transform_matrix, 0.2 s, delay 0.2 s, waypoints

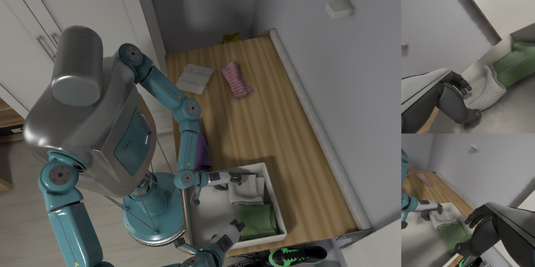R 524 -221 1023, -11 30 -95, 63 76 17, 49, tips 15 15 124, 21 79 125, 4 79 125. L 491 10 831, 40 17 -90, -78 -46 -43, 49, tips 15 -15 124, 22 -79 125, 4 -79 125. Base. Camera 592 -408 1915, -23 50 -84, 96 27 -11
right matrix: -0.770 0.628 -0.112 0.524 0.575 0.760 0.301 -0.221 0.274 0.167 -0.947 1.023; gripper: 0.049; thumb: 0.015 0.015 0.124; index: 0.021 0.079 0.125; middle: 0.004 0.079 0.125
left matrix: 0.482 -0.778 0.402 0.491 -0.874 -0.456 0.167 0.010 0.053 -0.432 -0.900 0.831; gripper: 0.049; thumb: 0.015 -0.015 0.124; index: 0.022 -0.079 0.125; middle: 0.004 -0.079 0.125
base: 0.000 0.000 0.000

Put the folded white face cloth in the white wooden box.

right matrix: -0.771 0.627 -0.112 0.524 0.576 0.760 0.301 -0.220 0.274 0.167 -0.947 1.023
left matrix: 0.445 -0.825 0.349 0.492 -0.894 -0.432 0.118 0.009 0.053 -0.365 -0.930 0.861; index: 0.021 -0.078 0.125; middle: 0.004 -0.080 0.125
base: 0.000 -0.001 0.000
